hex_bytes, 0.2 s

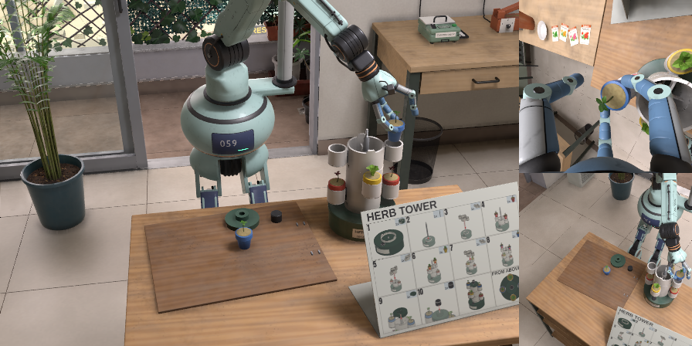R 358 804 1584, 56 82 -12, -80 57 17, 60, tips 0 -44 146, 31 17 149, -30 16 148. Base. Camera 1142, -1 52 85, 100 2 0

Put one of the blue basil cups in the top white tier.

7F08848B0800800800AEC800800800800800800800800800800800800
